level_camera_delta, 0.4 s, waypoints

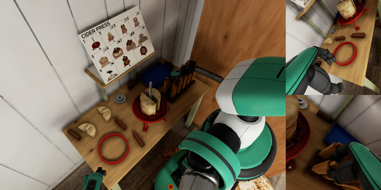R 219 973 832, 9 99 -10, -70 14 70, 13, tips 16 33 124, 24 61 125, 6 61 125, -10 41 58, -22 41 53. L -204 907 169, 0 99 12, -3 12 -99, 58, tips 15 -10 124, 24 -83 125, 6 -83 125, -10 -40 66, -21 -39 60. Base. Camera 1168, -1 80 60, 100 1 0

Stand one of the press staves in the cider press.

R460436498501520500487t502517494i499492497m499492496r500501498l500500499 L500500500500500500501t500500500i500500500m500500500r500500500l500500500 B500500500
